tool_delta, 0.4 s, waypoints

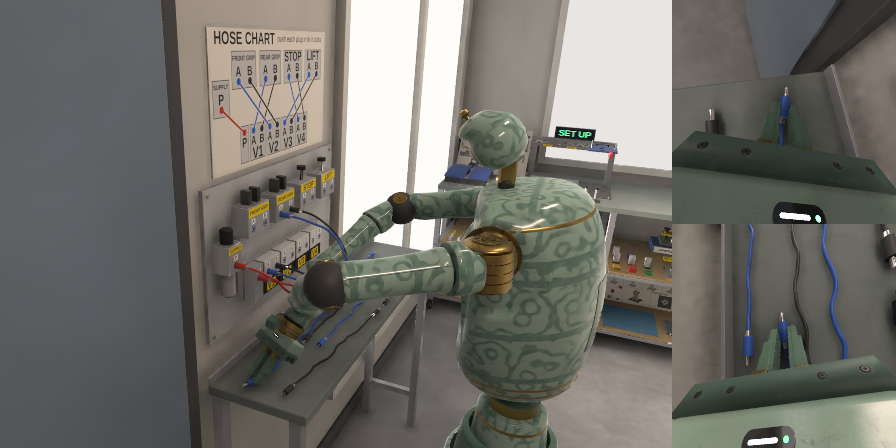R 10 756 1485, 15 77 62, 95 7 -32, 12. L -164 756 1094, -54 76 -37, -66 -11 74, 13. Base. Camera 773, 1 32 95, 100 -3 0

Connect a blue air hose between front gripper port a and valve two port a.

R524501433544481485488 L546495477458477505488 B500500500
